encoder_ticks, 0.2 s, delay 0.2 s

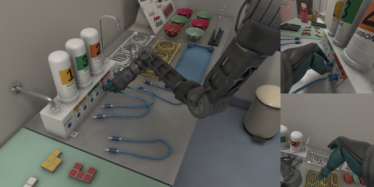R joints 78 25 -68 123 46 -116 94, 461 -33 406, 8 5 -100, 96 -26 7, 96, tips 15 -12 123, 21 106 124, 4 106 125, -13 107 122. L joints 12 4 -38 82 -46 -87 147, 564 157 56, 72 4 -70, 6 -100 1, 7, tips 16 -32 124, 15 -62 126, 7 -45 63, -10 -43 55. Torso joints 449. Base. Camera 94 859 737, 31 -69 -65, -91 -41 0
2937,2334,1279,3444,2568,733,3118,96,15,-12,123,21,106,124,4,106,125,-13,107,122,2190,2089,1621,2986,1530,1061,3726,7,16,-32,124,15,-62,126,7,-45,63,-10,-43,55,449,0,0,2048

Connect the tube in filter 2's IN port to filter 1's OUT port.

2937,2334,1279,3444,2568,733,3118,96,15,-12,123,21,106,124,4,106,125,-13,107,122,2190,2089,1622,2987,1530,1060,3725,12,16,-28,124,15,-66,125,7,-44,69,-10,-40,65,449,0,0,2048
